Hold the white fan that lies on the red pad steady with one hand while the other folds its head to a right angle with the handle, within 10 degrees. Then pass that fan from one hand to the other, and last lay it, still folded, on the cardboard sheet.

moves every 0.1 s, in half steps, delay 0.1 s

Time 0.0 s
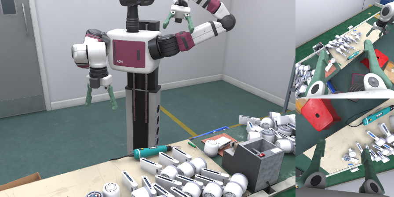C524 R455612480500600500595500468100e432576533 L532545534487551415401485506100e592542573

hold
R500494500 L500494500e500494500
R500480500e500480500 L500480500e500480500
R500468500e500468500 L498468501e500468500
R499464503e500466500 L499466503e499464498
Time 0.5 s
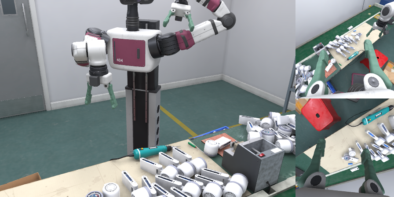C524 R455608480500600500595500468100e432571533 L532541534487551415401484506100e592538573

R499474503e500474500 L499474503e501472497
R500490500 L500488500
hold
hold
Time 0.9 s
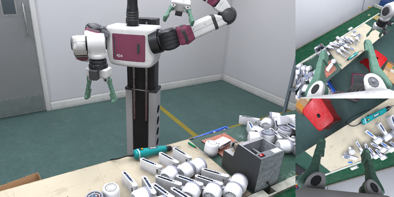C524 R455605481500600500595500468100e432568533 L532537534487551415401485506100e592535572

hold
hold
hold
L498500501
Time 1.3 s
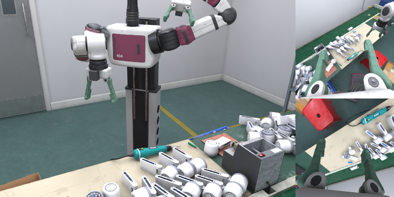C524 R455605480500600500595500468100e432568533 L532537534487551415401485506100e592535572

L495502499504502500500
L491506496508504502500
L487508494511506503500
L481510493515508502500
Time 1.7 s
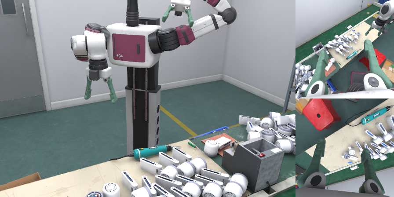C524 R455604481500600500595500468100e432568533 L530538534484555418402483508100e592534571

L479512492519510505500
L476516491522510505500
L472518489526512508500
L469520488530512510500
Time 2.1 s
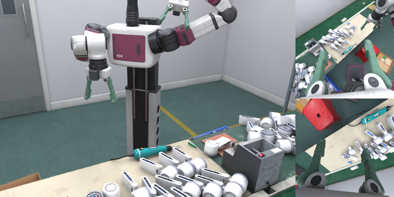C524 R455604481500600500595500468100e432568533 L525542532476567430403478512100e591532566

L467522488532512511500
L466522486534512514500
L466524486536510518500
L466524483540508520500
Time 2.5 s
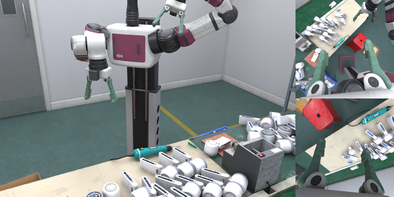C524 R455604481500600500595500468100e432568533 L518546529465579450407467513100e590532561

L466524479542506523500
L467526476544504527500
L471528471545500528500
L476530465545494531500
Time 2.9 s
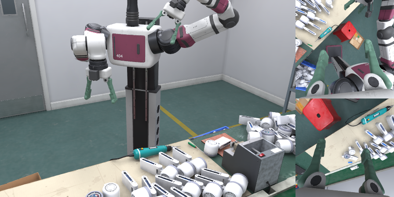C524 R455605480500600500595500468100e432568533 L510553523446583483416445499100e589537551

L481532460546488533500
L487536452546484533500e508544479
L495542447548478532500e509540495
L503548444545474531500e512548497
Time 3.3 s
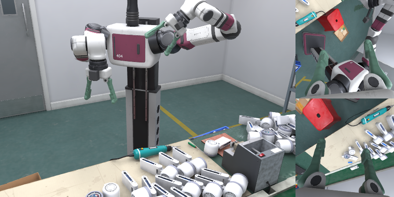C524 R455605480500600500595500468100e432568533 L508562513428569504434433467100e591548544

L513556441544468530500e512554500
L524568436543462528500e512552509
L538580435542458523500e518552522
L551588441540456520500e517552527
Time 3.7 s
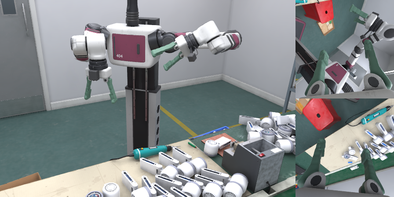C524 R455605480500600500595500468100e432568533 L513577499414550503462439431100e594561547

L560596449538454517500
L571604459537452510500
L581610472535450507500
L591612484533450504500
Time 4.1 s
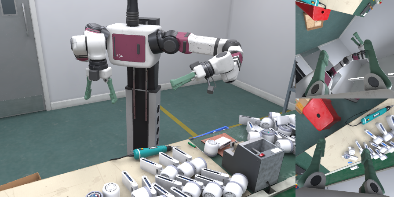C524 R455605480500600500595500468100e432568533 L529599490411542484498460408100e598571556

L597612497532450499500
L601610511531452497500
L602606525529456494500
L602598536527458491500
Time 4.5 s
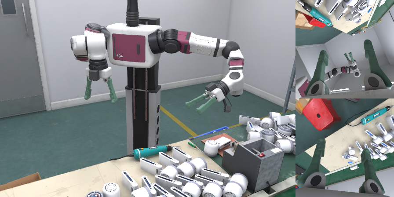C524 R455605480500600500595500468100e432568533 L551624492421549464531483407100e600575568

L597588544526460489500
L592578551524464490500
L584566554522468489500
L574556553519472489500
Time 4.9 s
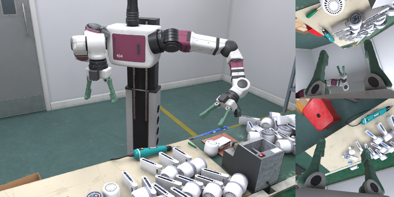C524 R455604481500600500595500468100e432568533 L572641503436561454556495417100e601574579

L565546552515478491500
L554536547514482492500
L545526538512484493500
L531518528507488493500
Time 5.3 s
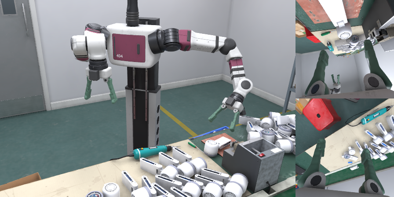C524 R455604481500600500595500468100e432568533 L584649513447570452568500426100e601573585

L518512517504494495500
L507506507
hold
hold
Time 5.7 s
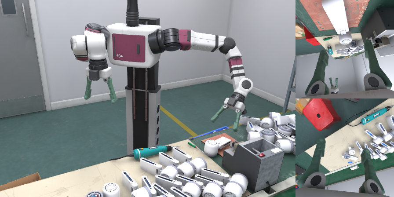C524 R455605480500600500595500468100e432568533 L587651515450572451570500428100e601573587

L501502502502500499474
L509518511504500495500
L519538519509498492500
L522558521513498487500
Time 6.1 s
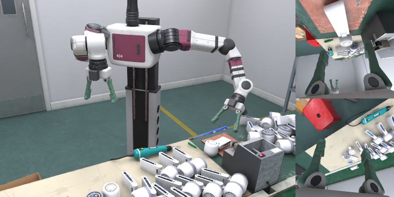C524 R455605480500600500595500468100e432568533 L589655518453575453570500429100e600577588

L523570523515500486500
L518564517513500487500
L508552509511500491500
L501540502507500493500
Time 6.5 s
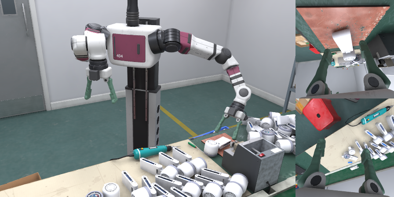C524 R456604480500600500595500468100e432568533 L593669521460582460570500429074e597589588

L496528498504500495500
L495518496
L495512496
L499506498
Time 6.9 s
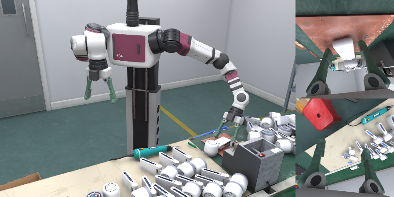C524 R455605480500600500595500468100e432568533 L592674520461584462570500429074e595594587

hold
hold
hold
R500498500500500500488 L495500496500500500460
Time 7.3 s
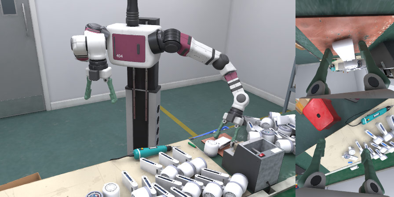C524 R455605480500600500595500468100e432568533 L592674520461584462570500429074e595594587

L492500491500500500460
L493500493500500500460
hold
hold
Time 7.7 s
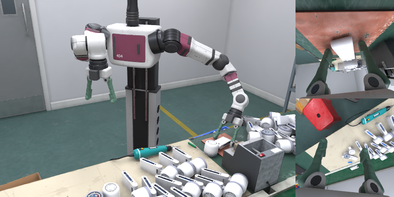C524 R455604480500600500595500468088e432568533 L591675519461584462570500429069e595595586

L501500502500500500460
L501500502500500500460
L500500500500500500460
L498500501500500500460
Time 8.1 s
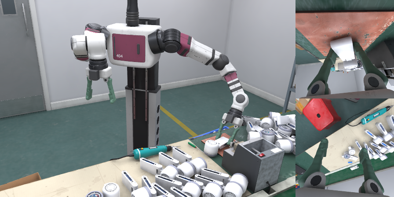C524 R455604480500600500595500468088e432568533 L591675519461584462570500429046e595595586

R499502503 L498498501500500500490
R501508506506500494500 L500492500500500500490
R504514514511502487500 L499484498500500500490
R504520521515504479500 L493468497
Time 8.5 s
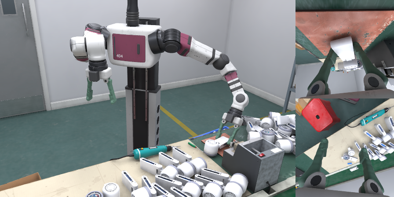C524 R456606482505600504595497468088e431569533 L591673519461584462570500429045e596593587

R504524526519504474500 L484454496499502503500
R505524527523504472500 L463444492502506508500
R508520528522506470500 L442438486503510512500
R508516525522508470500 L425440480500514516500
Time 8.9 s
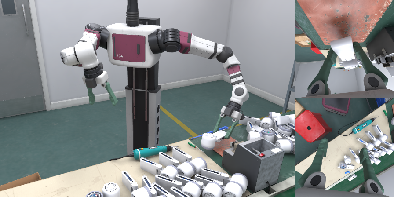C524 R458611488526595519591483463088e426573533 L583662517456583465568504426045e599581585

R507512524522508470500 L414448475498518520500
R506508522519508470500 L410454468496522521500
R504506518519510470500 L410454464491524520500
R503504517519512470500 L412456460487528517500
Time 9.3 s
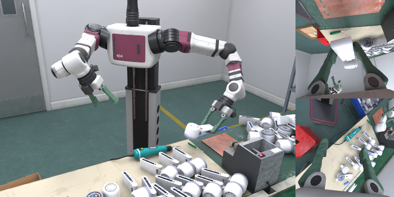C524 R459613492548583530583469453088e422576534 L564651511440575471554511417045e600579578

R502500515519512470500 L416460458486530516500
R500498512519512470500 L420462453484530512500
R498496508517514471500 L424464448483530510500
R497494507517516471500 L424466445483530506500
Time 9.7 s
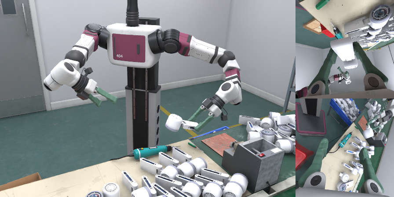C524 R459613495568565534569459441088e418580535 L546643500428566478532504405045e596591569

R495494503516516469500 L424468441482530504500
R491494501516516469500 L425468438482528502500
R487492498516516472500 L423468439486526499500
R486490497516518472500 L424466441486524497500
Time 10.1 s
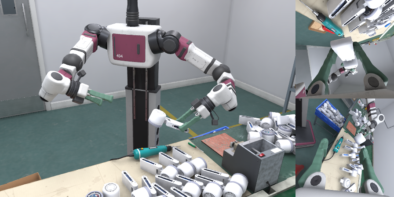C524 R458611495584544531551453428088e414584537 L529636487423563487511493401045e586603552

R485490495516520472500 L422464442486524497500
R481492493514520473500 L422462445489522493500
R478492490513520471500 L420458450490520492500
R477492489514520473500 L421454455490520492500
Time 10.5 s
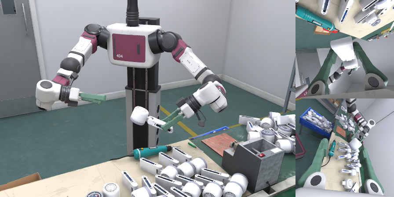C524 R454609493596521520528453416088e411589540 L512628475425566495493485401045e571607533

R474492488514522473500 L421450459493520493500
R471494487514522473500 L421446466494518490500
R469496484514522473500 L420442472494516487500
R468498482512524474500 L422440480494516487500
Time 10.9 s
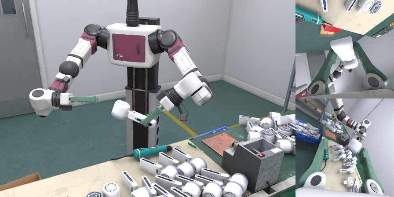C524 R447608490600500505505459409088e408593542 L494617467430572503477481404045e552602516

R466498483513524476500 L429440487495516489500
R468500482513524476500 L442450493497512490500
R470502481513524476500 L460462499498508492500
R478502479515524475500 L481478500
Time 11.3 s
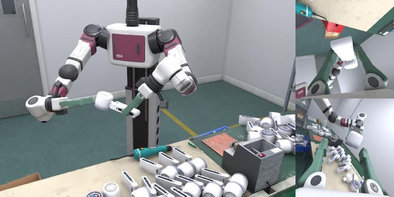C524 R441608486598484488483468407088e407598545 L481607466436577507467481408045e541595508

R490500476514522477500 L496492500500502500500
R513496476511516484500
R527490479505510490500
R519492489
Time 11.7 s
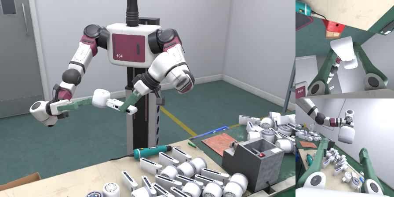C524 R441607480592471473466480408088e410606549 L480606466437577508465482408045e538593507

R507496496502502499500
hold
L500498500
hold
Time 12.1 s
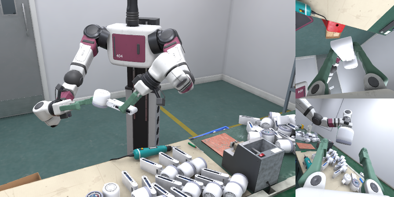C524 R442607480591470472465481408088e410607550 L480606466437577508465482408045e538593507

R503500501
R517496497
R533492492499500498500
R544488487
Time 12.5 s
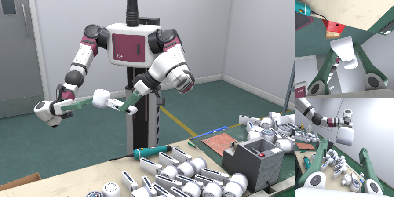C524 R445606479591470472465481408088e412608550 L480605465437577508465482408045e538593507

R550486486
R547486488501500497500
R539488490
R530490491
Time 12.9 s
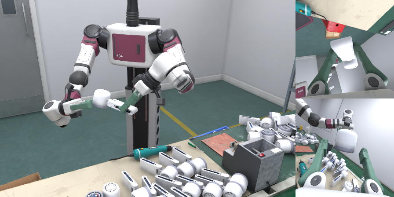C524 R455603476591469472465482408088e418608548 L480605465437577508465481408045e538593507

R524492493
R517494494
R512496497
hold
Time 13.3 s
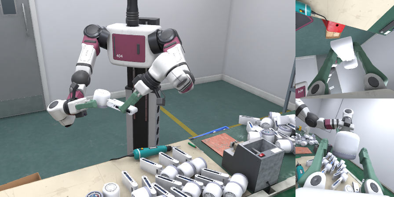C524 R459602474591469472465482408088e420607547 L480605465437577508465482408045e538593507

hold
hold
hold
R500500500500500500460
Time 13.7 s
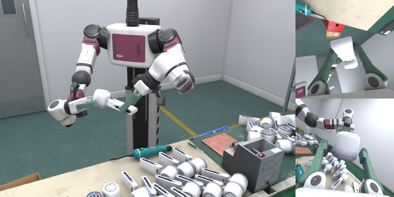C524 R460602474591469472465482408088e420607547 L480605465437577508465482408045e538593507

R500500500500500500460
R501500502500500500460
R501500502500500500460
R500498500500500500460
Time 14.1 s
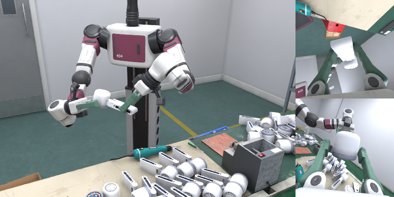C524 R460602474591469471465482408071e420607548 L480605465437577508465482408045e538593507

R500498500499500498460
R498500501500500500460
R499500503500500500490
R499500503500500500490
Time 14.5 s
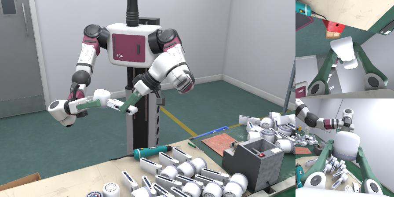C524 R460602474590468471465482408058e420607547 L480606466437577508465482408045e538593507

R501500502500498500490
hold
R501498502502500508500
R501496502505502516500
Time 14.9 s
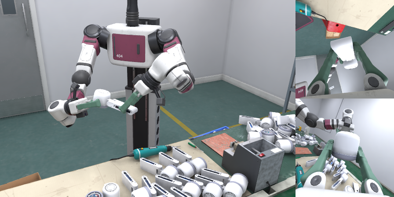C524 R460602474591470471465482408058e420607548 L480606465437577508465481408045e538593507

R502492503507504524500
R502490503509506527500
R502490503510506531500
R504490502510506531500
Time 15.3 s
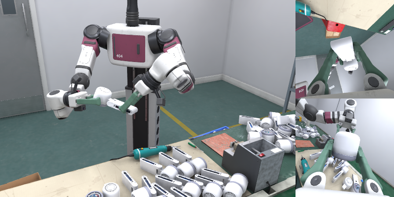C524 R460600475594492466465482408058e417612552 L480605466436577508465481408045e538593507

R505492501510506531500
R505490501511506533500
R505490501511504533500
R505490501510504531500
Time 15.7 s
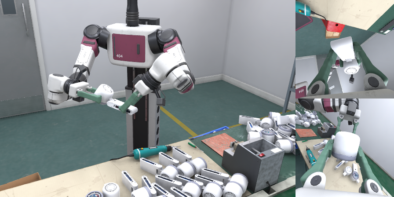C524 R461598475590519462465482408058e414610551 L480605465437577508465481408045e538593507

R507492500510506531500
R509492499511506533500
R509492499511506533500
R509492499511504533500
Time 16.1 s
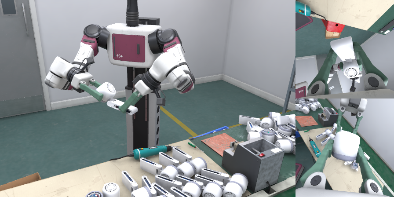C524 R462596474580545461465482408058e413603546 L480605465437577508465481408045e538593507

R509494499510504531500
R511494498510506531500
R511494498511506533500
R511494498511504533500
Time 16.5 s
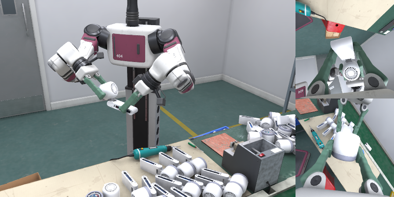C524 R464595474564567463465483408058e417594541 L480605465437577508466481408045e538593507

R512496497510504531500
R512498497510506531500
R512498497510506531500 L498500504
R512498497510504531500
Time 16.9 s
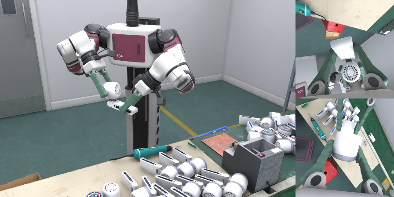C524 R466595473543584467465482408058e424584536 L480605465437577507466481408045e538593507

R512500497510504531500
R512500497509504530500
R511500498507504524500
R509500499505502516500
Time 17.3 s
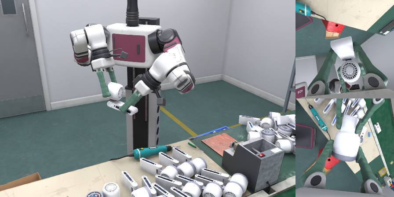C524 R468594473521594474465482408058e431573533 L481606465437577507466481408045e538593507

hold
hold
hold
R503502501499498498512
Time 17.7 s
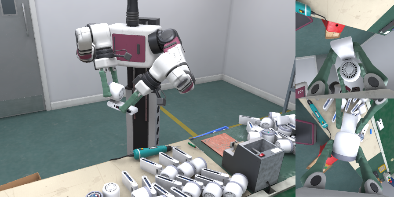C524 R468594473518595475464482408057e433571533 L480606465437577507466481408045e538593507

hold
R504500500
hold
hold
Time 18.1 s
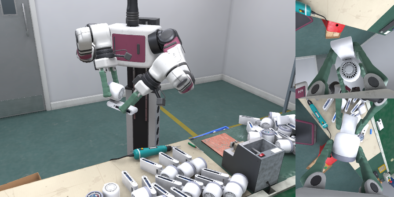C524 R468594472518595475465482408068e433571533 L480606466437577508465481408045e538593507

hold
R503500501498498497500
R504500500495496491500
R508500498493496485500
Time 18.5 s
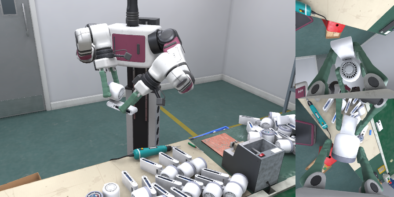C524 R469594472522594473466481408070e432573533 L480606466437577508465482408045e538593507

R510500497491494477500
R511498495490494471500
R513498494490494471500
R514498496490494476500
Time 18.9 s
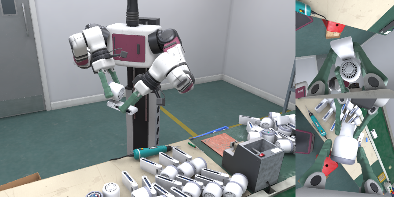C524 R471594471540586468466481408070e428580535 L480606466437577508465482408045e538593507

R511500498491496482500
R506500499494496487500
hold
hold
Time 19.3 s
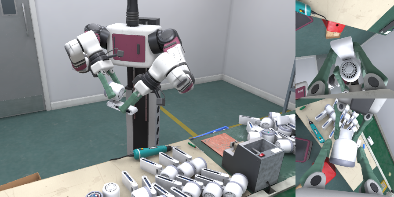C524 R473594471549580465467480408070e427584536 L480606466437577508465481408045e538593507

hold
R501500502500500500460
R501498502500500500460
R500498500500500500460
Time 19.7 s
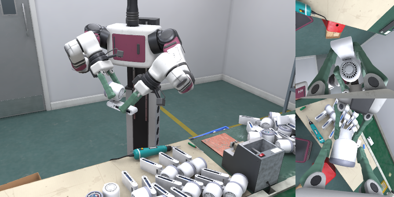C524 R473594471549580465467480408070e427584536 L480606466437577508465481408045e538593507

hold
R498500501500500500460
R498500501500500500490
R500500500500500500490
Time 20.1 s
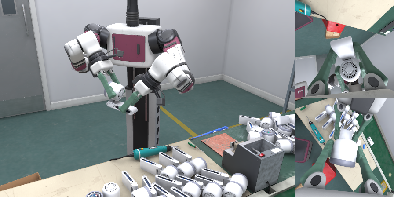C524 R473594471549580465467480408059e427584536 L480606466437577508466482408045e538593507

R500500500500500500490
hold
hold
hold
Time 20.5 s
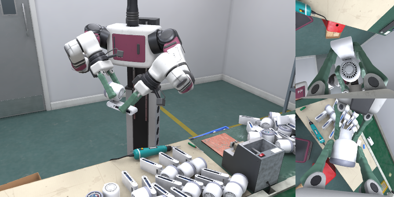C524 R473594471549580465467480408059e427584536 L480606465437577508466482408045e538593507

hold
L500498500500500500529
hold
hold
